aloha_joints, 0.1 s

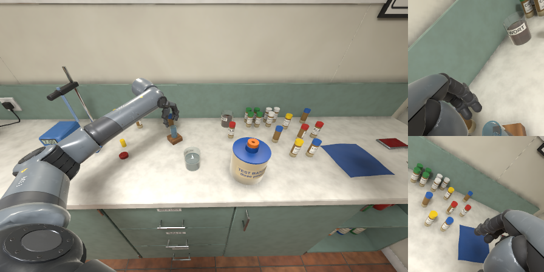R joints 4 126 22 115 111 -64 38, 520 -313 376, 0 0 -100, 100 0 0, 96, tips 17 -13 122, 29 106 123, 6 107 125, -18 107 121. L joints 37 66 -25 89 62 -66 19, 672 415 123, 0 0 -100, -100 4 0, 50, tips 17 -13 123, 27 -80 124, 6 -80 125, -13 -40 67. Torso joints 657. Head 21 39. Camera 130 31 543, 73 28 -62, 36 -93 0
[0.650, 1.157, -0.443, 1.545, 1.084, -1.145, 0.331, 0.52, 0.017, -0.013, 0.123, 0.027, -0.080, 0.124, 0.006, -0.080, 0.125, -0.013, -0.040, 0.067, 0.068, 2.198, 0.378, 2.003, 1.946, -1.121, 0.660, 1.00, 0.017, -0.013, 0.122, 0.029, 0.106, 0.123, 0.006, 0.107, 0.125, -0.018, 0.107, 0.121, 0.657, 0.369, 0.675]

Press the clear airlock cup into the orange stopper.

[0.634, 1.132, -0.461, 1.534, 1.055, -1.113, 0.338, 0.53, 0.017, -0.014, 0.123, 0.026, -0.080, 0.125, 0.006, -0.080, 0.125, -0.013, -0.040, 0.067, 0.069, 2.197, 0.378, 2.004, 1.945, -1.121, 0.661, 1.00, 0.017, -0.013, 0.122, 0.029, 0.106, 0.124, 0.006, 0.107, 0.125, -0.018, 0.107, 0.121, 0.657, 0.369, 0.675]
